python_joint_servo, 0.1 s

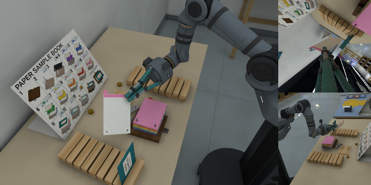R joints -36 73 62 112 63 95 -101, 634 125 199, 62 76 -18, -27 0 -96, 6. Torso joints 846. Base. Camera 514 709 832, 9 -69 -72, -99 -13 0
arm.servo_j([-0.636, 1.271, 1.078, 1.963, 1.096, 1.664, -1.754])
arm.gripper.move(0.006)
torso.move(0.846)
base.move(0.000, 0.000, 0.000)

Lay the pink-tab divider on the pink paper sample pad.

arm.servo_j([-0.611, 1.392, 1.153, 2.097, 1.027, 1.758, -1.822])
arm.gripper.move(0.000)
